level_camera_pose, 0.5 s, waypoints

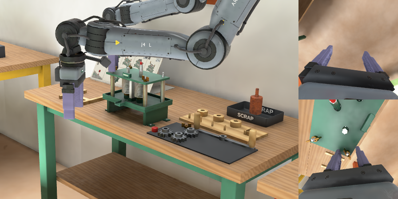R -136 475 1983, 0 100 0, -14 0 -99, 46. L -198 429 1297, 0 100 0, -9 0 -100, 94. Camera 673, 1 29 96, 100 -2 0
R466619746500600500486500401046 L451607574500600500491500400094

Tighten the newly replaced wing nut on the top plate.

R467618735500600500485500401046 L451607574500600500492500400094
